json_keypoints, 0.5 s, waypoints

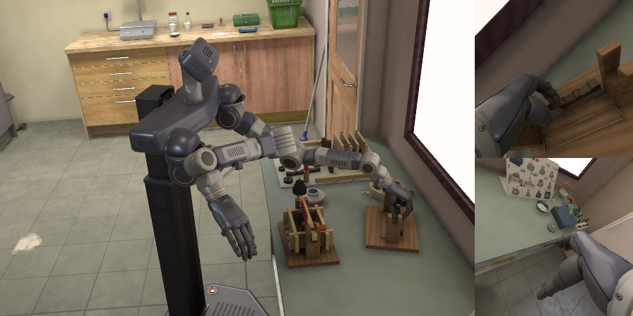R 322 -441 1118, 0 0 -100, 85 -53 0, 96, tips 15 -12 123, 21 106 124, 4 106 125, -13 107 122, -28 104 102. L 742 177 840, 3 -8 -100, -100 -9 -3, 12, tips 15 -33 124, 23 -60 125, 7 -60 125, -11 -43 56, -22 -42 51. Base. Camera 676 -1363 1908, -30 83 -48, 95 31 -7
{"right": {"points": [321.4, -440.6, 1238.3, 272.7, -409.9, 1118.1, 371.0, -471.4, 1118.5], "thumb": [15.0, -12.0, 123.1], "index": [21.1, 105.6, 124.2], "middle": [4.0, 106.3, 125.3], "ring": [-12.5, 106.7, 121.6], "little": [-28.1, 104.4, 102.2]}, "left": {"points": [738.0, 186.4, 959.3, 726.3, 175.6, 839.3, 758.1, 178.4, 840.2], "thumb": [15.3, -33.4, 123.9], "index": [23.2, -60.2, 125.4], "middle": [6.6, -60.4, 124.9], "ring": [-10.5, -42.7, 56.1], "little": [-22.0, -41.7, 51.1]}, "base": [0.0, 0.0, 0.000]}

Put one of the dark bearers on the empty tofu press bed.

{"right": {"points": [321.4, -440.8, 1238.2, 272.7, -410.0, 1118.0, 371.0, -471.5, 1118.4]}, "left": {"points": [737.0, 186.8, 955.1, 731.5, 176.5, 835.2, 751.4, 178.2, 835.8], "thumb": [17.1, -52.1, 117.3], "index": [21.9, -51.1, 122.1], "middle": [5.9, -51.5, 121.1], "ring": [-10.7, -42.9, 55.8], "little": [-21.5, -41.7, 51.1]}, "base": [0.0, 0.1, 0.000]}
